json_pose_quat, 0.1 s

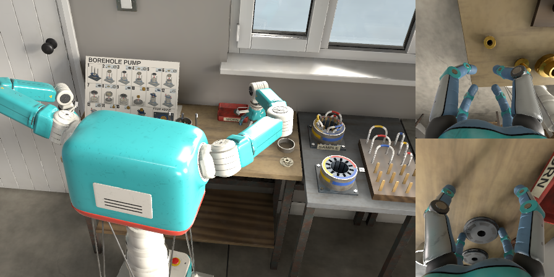R 601 -301 14, 2 1 -100, 94 -34 1, 104, tips 0 -69 123, 69 0 123, 0 48 126, -65 0 124. L 287 418 60, -1 0 -100, 79 -62 0, 42, tips 0 28 123, 27 0 123, 0 -28 123, -27 0 123. Camera -933 -469 1247, 74 18 -65, 25 -97 2
{"right": {"position": [0.601, -0.301, 0.014], "rotation": [0.001, 0.818, 0.576, 0.011], "gripper": 0.104, "thumb": [0.000, -0.069, 0.123], "index": [0.069, 0.000, 0.123], "middle": [0.000, 0.048, 0.126], "ring": [-0.065, 0.000, 0.124]}, "left": {"position": [0.287, 0.418, 0.060], "rotation": [0.000, -0.899, -0.437, 0.004], "gripper": 0.042, "thumb": [0.000, 0.028, 0.123], "index": [0.027, 0.000, 0.123], "middle": [0.000, -0.028, 0.123], "ring": [-0.027, 0.000, 0.123]}}

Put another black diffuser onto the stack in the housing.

{"right": {"position": [0.599, -0.301, 0.015], "rotation": [-0.002, 0.820, 0.572, 0.007], "gripper": 0.089, "middle": [-0.001, 0.039, 0.126], "ring": [-0.057, -0.001, 0.126]}, "left": {"thumb": [0.000, 0.028, 0.122], "index": [0.028, 0.000, 0.123], "ring": [-0.028, 0.000, 0.123]}}
